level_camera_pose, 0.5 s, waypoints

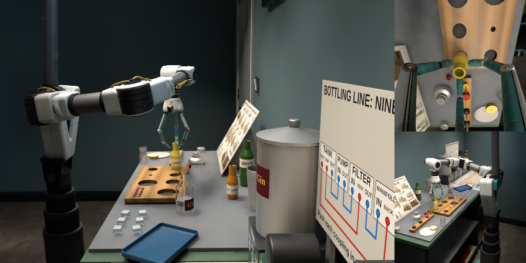R -96 351 1463, 3 100 1, -83 2 55, 40, tips 0 -26 199, 22 13 199, -23 13 199. Base. Camera 481, 0 19 98, 100 2 0
R476588616503600501417502555040t500500500i500500500m500500500 B500500500

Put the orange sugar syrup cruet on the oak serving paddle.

R481571609503600501417502555045t500496500i504502500m497503500
